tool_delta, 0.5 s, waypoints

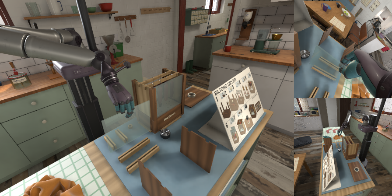R -108 352 479, 0 100 0, 65 0 -76, 0, tips 15 39 123, 22 53 125, 6 52 125, -10 43 56, -22 42 51. Base. Camera 597, -4 51 86, 100 8 0

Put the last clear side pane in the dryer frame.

R502461294500500500500t505539476i496479489m498479486r500500500l501500500 B500500500
